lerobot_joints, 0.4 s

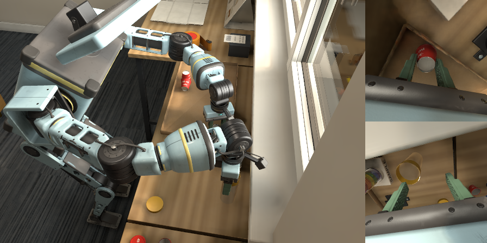R joints 131 32 -92 56 96 -97 24, 658 -301 173, -1 1 -100, 0 -100 -1, 78. L joints 116 6 -88 63 85 -89 -12, 602 21 44, 0 0 -100, -93 -37 0, 39. Torso joints 339. Base. Camera 614 -846 1002, -12 67 -73, 98 17 0
{"right_j1.pos": 131.5, "right_j2.pos": 31.8, "right_j3.pos": -92.0, "right_j4.pos": 56.1, "right_j5.pos": 95.7, "right_j6.pos": -97.3, "right_j7.pos": 24.4, "right_grip.pos": 71, "left_j1.pos": 116.3, "left_j2.pos": 6.4, "left_j3.pos": -87.7, "left_j4.pos": 62.8, "left_j5.pos": 84.6, "left_j6.pos": -89.3, "left_j7.pos": -12.0, "left_grip.pos": 35, "t1.pos": 338.8, "forward.pos": 0.0, "left.pos": 0.0, "turn_left.pos": 0.0}

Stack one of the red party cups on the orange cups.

{"right_j1.pos": 131.8, "right_j2.pos": 31.9, "right_j3.pos": -91.9, "right_j4.pos": 56.2, "right_j5.pos": 95.7, "right_j6.pos": -97.5, "right_j7.pos": 24.4, "right_grip.pos": 71, "left_j1.pos": 121.3, "left_j2.pos": 6.1, "left_j3.pos": -87.3, "left_j4.pos": 65.0, "left_j5.pos": 88.5, "left_j6.pos": -92.4, "left_j7.pos": -8.5, "left_grip.pos": 35, "t1.pos": 336.2, "forward.pos": 0.0, "left.pos": 0.1, "turn_left.pos": 0.0}
